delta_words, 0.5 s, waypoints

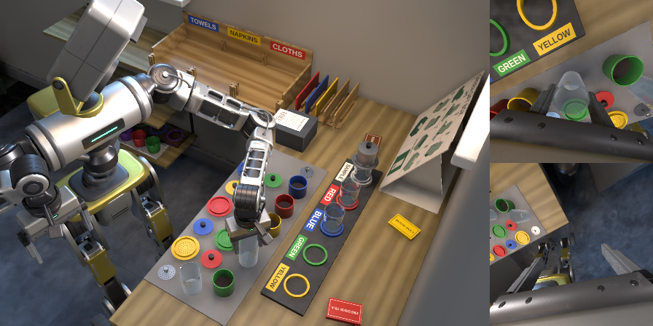R -402 860 593, 0 100 0, -72 0 -69, 110. L -9 1125 754, 0 100 0, -94 0 -34, 59. Base. Camera 1209, -1 73 69, 100 2 0

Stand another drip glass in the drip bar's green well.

R right 0 L right 133 up 44 away 6 tipaway 0 close 6 B500500500
